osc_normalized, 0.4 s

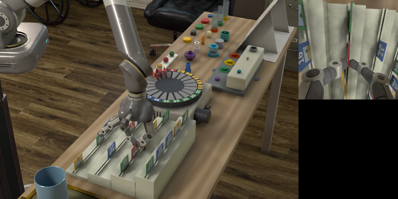R 548 -269 126, 0 0 -100, -93 37 0, 0, tips 0 -13 176, 30 124 157, 0 11 178, -30 124 158. Base. Camera 678 -1537 1104, -6 84 -54, 100 7 0

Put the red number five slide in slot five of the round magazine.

[0.052, 0.270, 0.216, -0.007, 0.013, 0.028, 1.00, 0.000, 0.041, -0.019, 0.000, -0.065, 0.054, 0.000, -0.059, -0.031, 0.000, -0.069, 0.053, 0.000, 0.000, 0.000]
